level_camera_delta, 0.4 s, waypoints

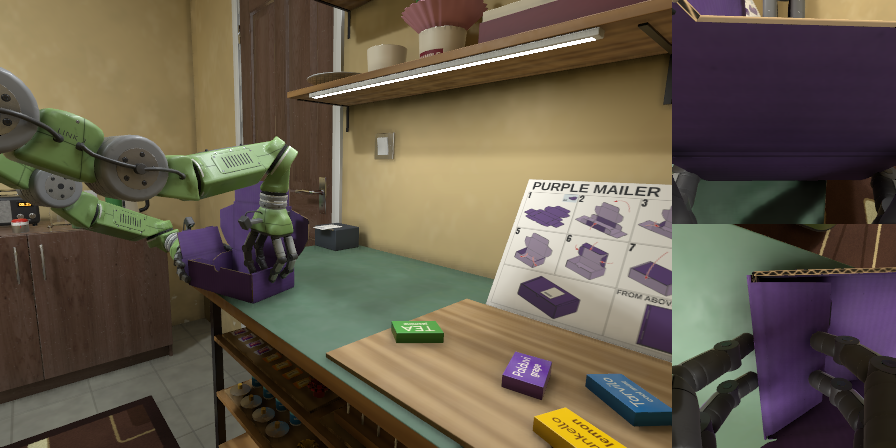R -151 243 833, -10 99 7, -83 -12 55, 42, tips 19 -29 146, 18 29 146, -18 29 146, -18 -29 146. L -306 261 936, 80 21 -56, -57 0 -82, 126, tips 18 90 134, 18 -86 139, -18 -72 145, -18 77 143. Base. Camera 1136, 0 16 99, 100 -1 0

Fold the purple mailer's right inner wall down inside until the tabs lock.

R499517501492500488492t500504499i500494499m500493499r500507499 L500501500501500501500t500500500i500503502m500535506r500459508 B500500500
